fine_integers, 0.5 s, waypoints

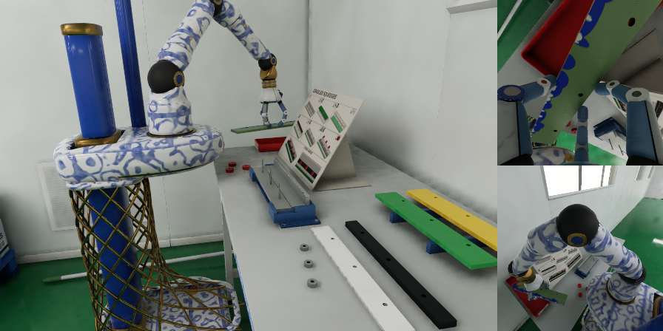R 456 254 117, 3 -13 -99, 32 -94 13, 58, tips 0 -47 145, 25 20 142, -25 20 142. Base. Camera 118 -1160 406, 15 94 -30, 98 -17 -4
45591,25392,11676,29715,4956,85,5793,0,-4724,14526,2490,1959,14226,-2499,1996,14245,0,0,0

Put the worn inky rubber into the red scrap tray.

53082,28187,11399,29959,-228,-55,4288,0,-2556,14074,2480,485,13927,-2490,522,13949,2,6,0
